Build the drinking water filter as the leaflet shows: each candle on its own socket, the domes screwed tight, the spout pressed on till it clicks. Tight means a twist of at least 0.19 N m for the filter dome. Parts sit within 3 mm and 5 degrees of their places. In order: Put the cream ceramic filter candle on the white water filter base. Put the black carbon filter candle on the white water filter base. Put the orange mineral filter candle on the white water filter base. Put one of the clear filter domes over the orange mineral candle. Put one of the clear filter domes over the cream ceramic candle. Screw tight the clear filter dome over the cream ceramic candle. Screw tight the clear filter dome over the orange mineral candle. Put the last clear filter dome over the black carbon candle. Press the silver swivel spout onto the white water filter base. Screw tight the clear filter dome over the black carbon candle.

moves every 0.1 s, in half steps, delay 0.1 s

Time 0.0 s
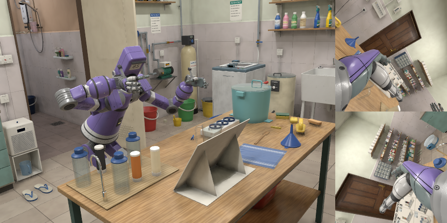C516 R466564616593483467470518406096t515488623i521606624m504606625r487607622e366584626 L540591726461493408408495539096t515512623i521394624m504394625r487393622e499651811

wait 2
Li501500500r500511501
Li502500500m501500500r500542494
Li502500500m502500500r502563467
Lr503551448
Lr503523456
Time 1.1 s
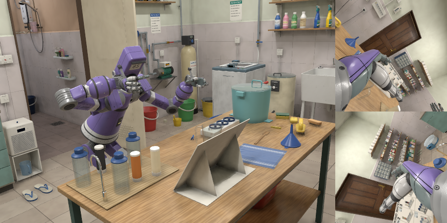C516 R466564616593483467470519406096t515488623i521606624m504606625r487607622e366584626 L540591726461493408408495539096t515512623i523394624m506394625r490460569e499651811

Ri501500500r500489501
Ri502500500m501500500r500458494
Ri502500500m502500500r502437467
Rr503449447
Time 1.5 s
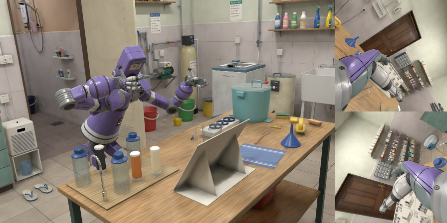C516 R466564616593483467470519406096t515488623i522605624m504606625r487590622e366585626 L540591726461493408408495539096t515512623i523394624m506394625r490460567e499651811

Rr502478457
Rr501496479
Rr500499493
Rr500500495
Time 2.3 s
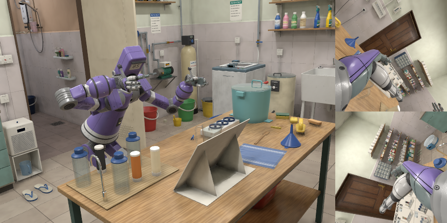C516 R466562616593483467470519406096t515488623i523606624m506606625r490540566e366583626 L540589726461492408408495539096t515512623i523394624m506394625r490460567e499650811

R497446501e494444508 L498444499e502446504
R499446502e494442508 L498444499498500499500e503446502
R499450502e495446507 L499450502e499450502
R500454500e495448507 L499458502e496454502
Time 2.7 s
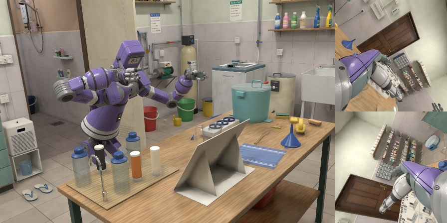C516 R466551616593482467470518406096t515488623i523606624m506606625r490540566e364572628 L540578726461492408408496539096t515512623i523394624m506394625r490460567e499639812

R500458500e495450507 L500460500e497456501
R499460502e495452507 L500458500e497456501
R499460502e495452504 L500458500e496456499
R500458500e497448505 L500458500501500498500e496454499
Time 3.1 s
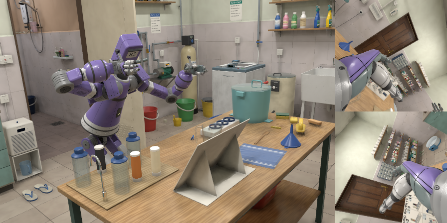C516 R466543616593482467470518406096t515488623i523606624m506606625r490540566e363561629 L540570726461492408408496539096t515512623i523394624m506394625r490460567e498629813

R501458498e495444507 L500458500e493452500
R501464498e495446507 L501466498e490456500
R501470498e497446505 L501472498501500503500e486460500
R504490498502500501500e502464501 L504490498e487476501
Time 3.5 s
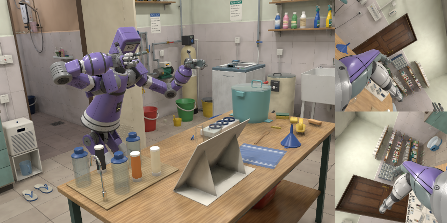C516 R466533616593482467470518406096t515488623i523606624m506606625r490540566e362550630 L539559726461492408408496539096t515512623i523394624m506394625r490460567e497619812

R506500499 L504500498
L503506499
R500498500
hold
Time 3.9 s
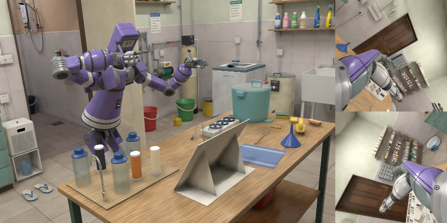C516 R467533616593483467470519406096t515488623i523606624m506606625r490540566e363545630 L540559726461492408408495539096t515512623i523394624m506394625r490460567e495617812

hold
hold
R501504498504498501500
R505512496513494499500
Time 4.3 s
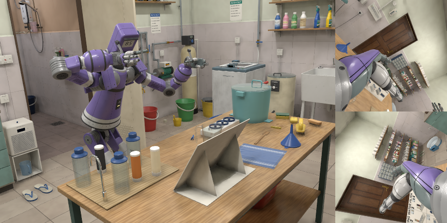C516 R467532616593483467470519406096t515488623i523606624m506606625r490540566e363545630 L540559726461492408408495539096t515512623i523394624m506394625r490460567e495617813

R511524495521490498500e496512495
R516534494531486494500e493516495
R522542496540482491500e493522493
R524548500550478488500e495532489
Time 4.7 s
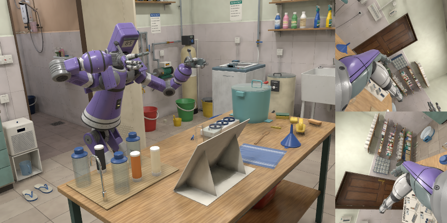C516 R469538615595486472479537409096t515488623i523606624m506606625r490540566e362548630 L540559726461492408408495539096t515512623i523394624m506394625r490460567e495616813

R529552508560474483500e494538488
R535554517571470478500e495544487
R538548526580466475500e497550486
R537534538588466468500e500554486
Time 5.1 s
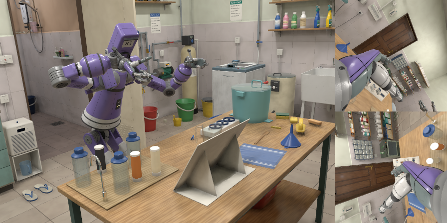C516 R476549618597482484503576435096t515488623i523606624m506606625r490540566e361556627 L540559726461492408408495539096t515512623i523394624m506394625r490460567e495617813

R537518545597466462500e506558485
R539498546607464457500e509562484
R535476541615464453500e516568484
R527456531621464448500e525570485
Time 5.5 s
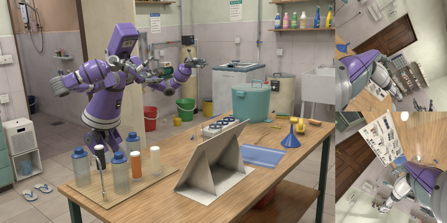C516 R484551627592464489537593506096t515488623i523606624m506606625r490540566e362567624 L540559726461492408408495539096t515512623i523394624m506394625r490460567e495616813

R521436512629466443500e531568487
R516430487634470444500e535570488
R511428459639472443500e548568490
R510444429641474447500e552566492
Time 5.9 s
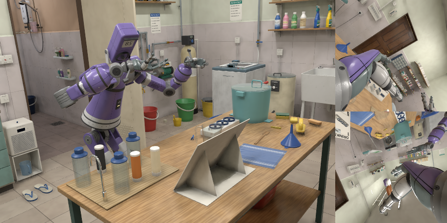C516 R487537627579450464554527580096t515488623i523606624m506606625r490540566e368581621 L540559726461492408408495539096t515512623i523394624m506394625r490460567e495617813

R513466404643478448500e559562495
R520496390642482452500
R529528384643486458500
R541566392639490465500e567544502
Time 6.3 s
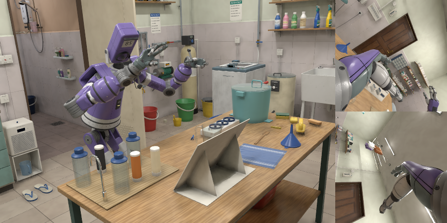C516 R490533605573478435533428561096t515488623i523606624m506606625r490540566e379593620 L540559726461492408408495539096t515512623i523394624m506394625r490460567e495616813

R552596407636494472500e567538505
R557618435625498482500e568532508
R565636462621500491500e568526511
R564642491610502498500e565520511
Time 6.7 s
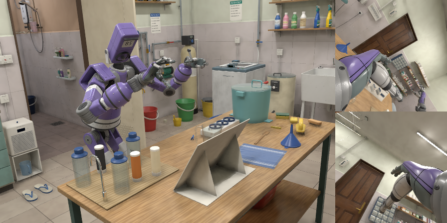C516 R502557588576529441515405473096t515488623i523606624m506606625r490540566e393602621 L540559726461492408408495539096t515512623i523394624m506394625r490460567e495616813

R561638518600504506500e563514512
R553632539590504511500e560510512
R545616555577504515500e554506513
R536604564568504521500e550502512
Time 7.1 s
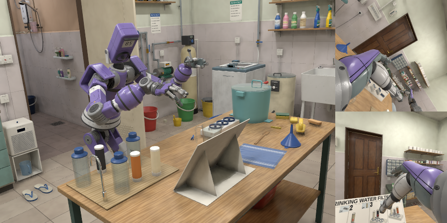C516 R514587594573563474517447417096t515488623i523606624m506606625r490540566e406605623 L540559726461492408408495539096t515512623i523394624m506394625r490460567e495617813

R526586564557502523500e544500513
R518570561547502520500e535500512
R510554556536502518500e530498509
R505542545527502517500e524498507
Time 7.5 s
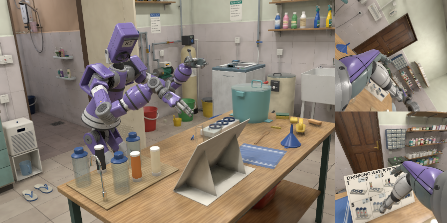C516 R519606608562578501519486403096t515488623i523606624m506606625r490540566e416606626 L540559726461492408408495539096t515512623i523394624m506394625r490460567e495616813

R503528534519500511500e518498505
R502514518511500505500
R500506507505500503500
hold
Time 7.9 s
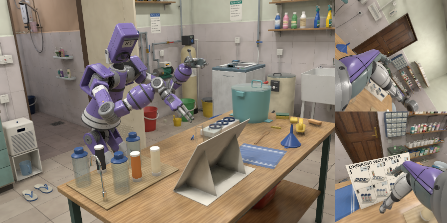C516 R519611615557582511519500402096t515488623i523606624m506606625r490540566e419606627 L540559726461492408408495539096t515512623i523394624m506394625r490460567e495617813

hold
R500500500
hold
L505504496502498501500
L515516489506496502500
L531536476513492502500e508504478
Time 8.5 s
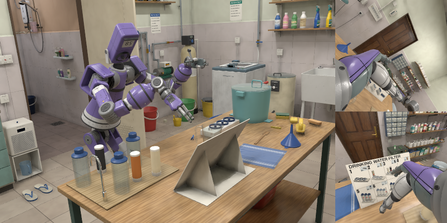C516 R519611615556582511519500402096t515488623i523606624m506606625r490540566e420606627 L540559726462493408408495539096t515512623i523394624m506394625r490460567e495616813

L549556464520488502500e512506462
L561576450527484504500e515506454
L570592441534480504500e518502449
L573608434542476502500e519500440
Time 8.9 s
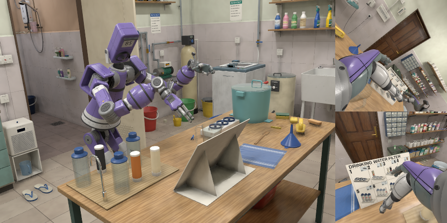C516 R519611615556582511519500402096t515488623i523606624m506606625r490540566e419605628 L552573717471508405405487528096t515512623i523394624m506394625r490460567e498617806

L570612434549476500500e518496435
L565614438553476498500e519492430
L559610443556474497500e517490429
L551602450556474493500e516486428
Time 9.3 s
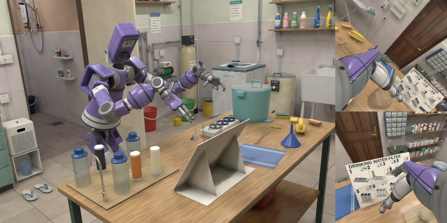C516 R519611615556582511519500402096t515488623i523606624m506606625r490540566e419606628 L567598703486541410402481507096t515512623i523394624m506394625r490460567e502616792

L543586459556476490500e511482432
L534564472551478486500e509482438
L528546480545480485500e506484446
L522532489536484486500e503486456
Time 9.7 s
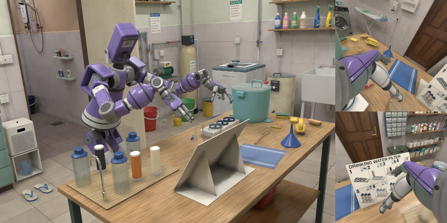C516 R519611615556582511519500402096t515488623i523606624m506606625r490540566e419606628 L576616697503572431402490485096t515512623i523394624m506394625r490460567e504613778

L515518493527488489500
L508508496515492493500
L504504498507496497500
hold
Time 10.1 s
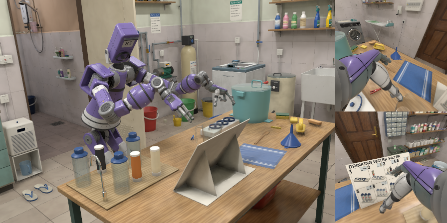C516 R519611615556582511519500402096t515488623i523606624m506606625r490540566e419606628 L580620696513582444403500476096t515512623i523394624m506394625r490460567e505611771

hold
L500500500
hold
B499500495
B497501485
B495502473
